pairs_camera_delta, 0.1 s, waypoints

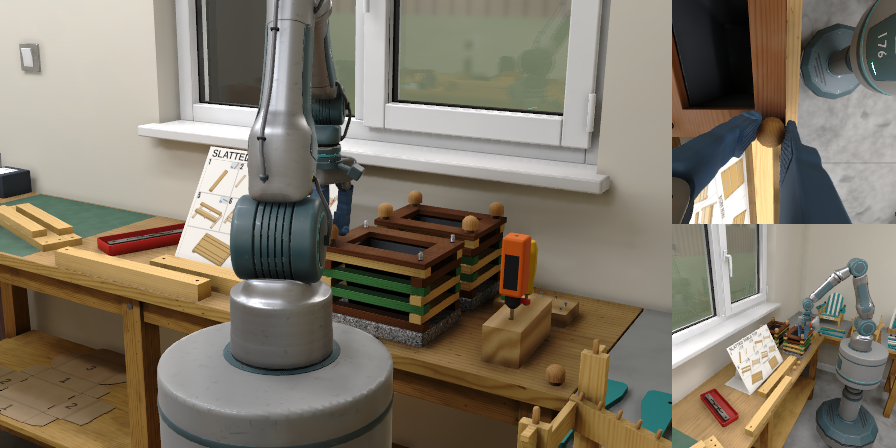R -22 20 1662, 0 97 25, -76 17 -63, 29. Base. Camera 647, 0 -96 -27

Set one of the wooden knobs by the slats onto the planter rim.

position x=-3 y=-1 z=+8 rotation rx=+0.4 ry=+28.5 rz=+7.8 grip=-11 | base forward=+0 left=+0 turn_left=+0.0
